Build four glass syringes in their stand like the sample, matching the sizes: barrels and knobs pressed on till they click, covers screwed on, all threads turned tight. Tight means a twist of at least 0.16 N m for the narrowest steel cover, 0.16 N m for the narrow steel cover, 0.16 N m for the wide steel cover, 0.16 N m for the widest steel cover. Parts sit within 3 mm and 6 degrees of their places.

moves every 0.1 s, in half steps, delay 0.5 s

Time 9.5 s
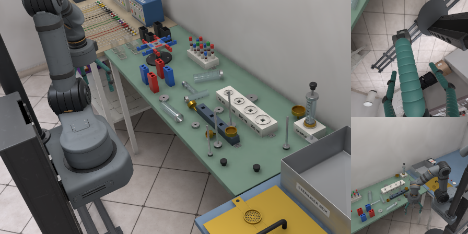C537 R395698564500600501547501412128e397590515

hold
B500503500
B500512500
B500523500
B500535500
B500545499
B500553499
B500559499
B500563500
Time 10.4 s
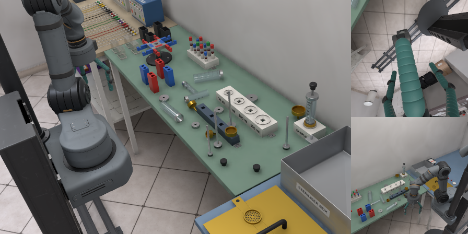C537 R393698567500600501547501412128e395590519

B500566500
B500566500
B500564499
B500560499
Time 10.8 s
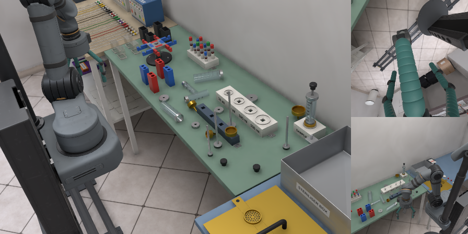C537 R385698584500600501547501412128e388590533

B500553499
B500545500
B500535500
B500526500
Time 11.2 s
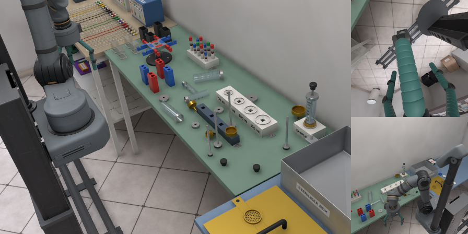C537 R370698613500600501547501412128e371590564

B500514500
hold
hold
B500500500
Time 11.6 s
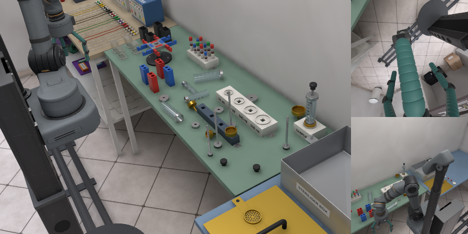C537 R361698630500600500547500412128e364590579

R500506500
R499516504e499514502
R499526502e500528500
R501534498e501538498
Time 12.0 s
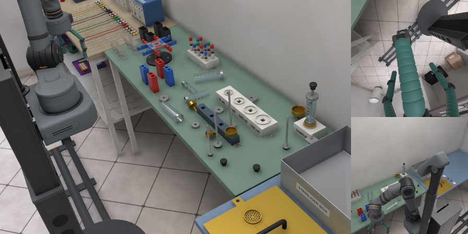C537 R359698634500600500547500412128e360590586

R501544498e499542502
R500552500e499544508
R500548500e500542506
R500542500e499540502
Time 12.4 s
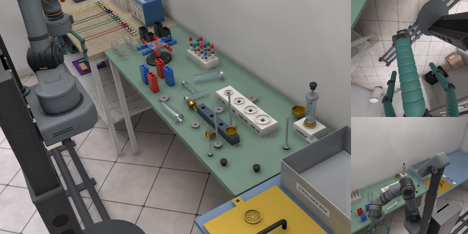C537 R359700634500600501547501412128e360591586

R500536500e501540498
R500538500e501540498
R500540500e500540500
R500540500e500540500
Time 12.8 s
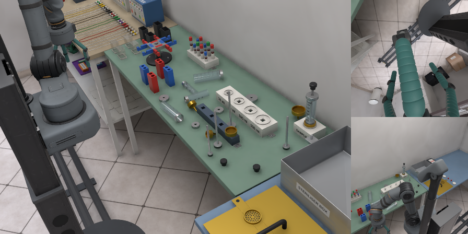C537 R359710634500600500547500412128e360599587

R500540500e500542500
R500542500e500542500
R500540500e500542500
R500538500e501540498
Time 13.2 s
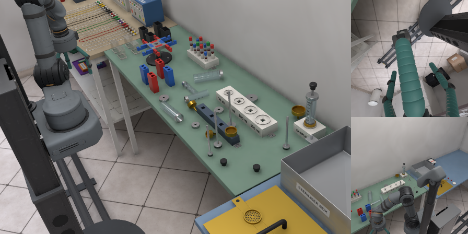C537 R359719634500600501547501412128e360608587

R500538500e500540500
R500538500e500540500
R500542500e500542500
R500542500e500542500
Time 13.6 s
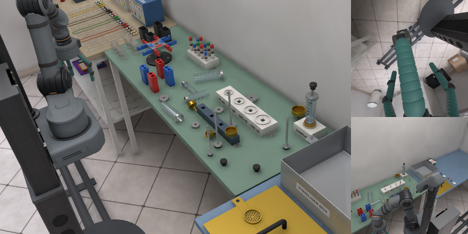C537 R359728634500600501547501412128e360617587

R500540500e500542500
R500538500e500540500
R500534500e499540497
R500526500e501536492
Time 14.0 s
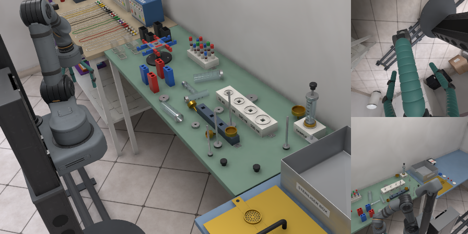C537 R359736634500600501547501412128e360626587

R500514500e500522494
hold
hold
R529488509500500500460
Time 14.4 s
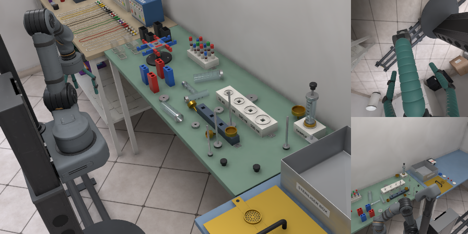C537 R359745634500600501547501412128e360635587

R561474520500500500460
R593466521500500500460
R609468517500500500460
R618470512500500500460
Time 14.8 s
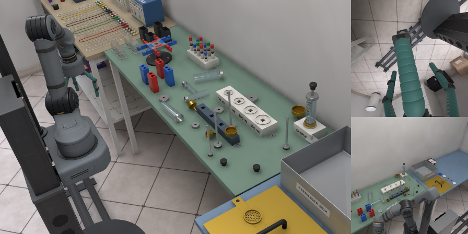C537 R359748634500600501547501412128e360640585

R623474509498500499460
R624476506498500499460
R625478504500500500460
R625482499501502498460
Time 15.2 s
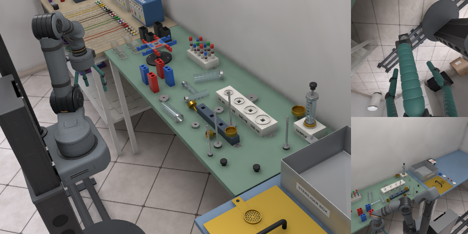C537 R373742638500600501547501412109e366639586

R626484498500504496460
R626486496496508488460
R630488493492514482466
R628488492492518476500
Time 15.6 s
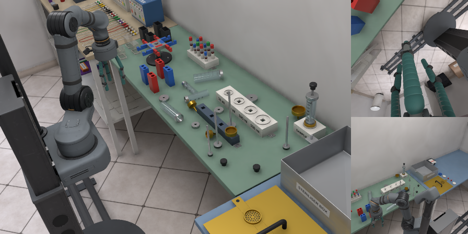C537 R400736640499600500547501412073e379640589

R630490493494520472500
R628492490494522472500
R629494488495522470500
R630496486495520468500
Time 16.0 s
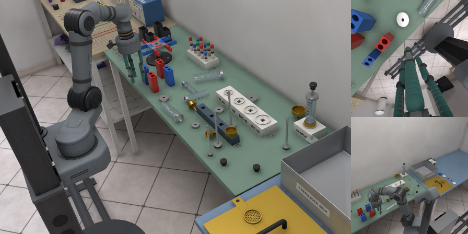C537 R428732640504600498543497410036e393641593

R630496486497520469500
R631498484497520469500
R629500484497518469500
R629502484500518468500
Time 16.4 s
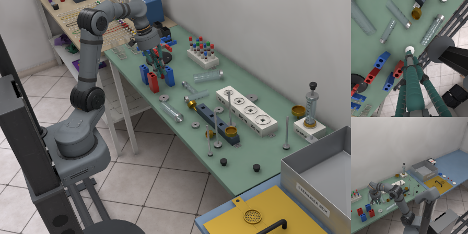C537 R456730639522597491527485405016e404645599

R629504484500518466500
R629508482502518467500
R629510482502516467500
R629514477502514467500
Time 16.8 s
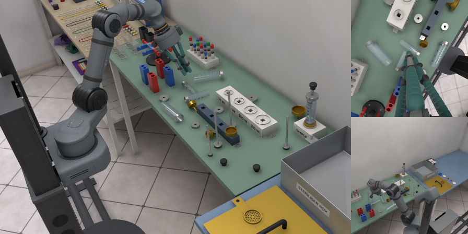C537 R488730636542589483506478403016e418653605

R626516479503514465500e552568514
R625522476505514465500
R620526478505512465500
R618532473505510465500
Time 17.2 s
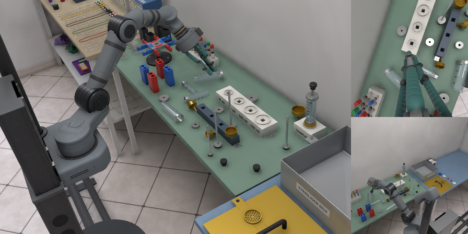C537 R516731632559578477487480403016e431663609

R612538473507510466500
R598542474508508469500
R582546476507506471500
R560546478505504476500
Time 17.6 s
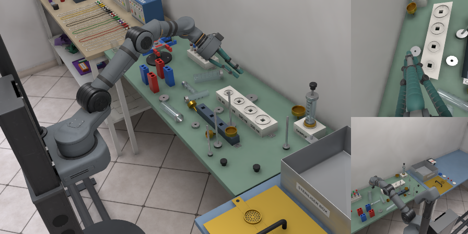C537 R543736627572563471472488405016e444680611

R541542484504502480500
R521524495
hold
R500500504501498498500
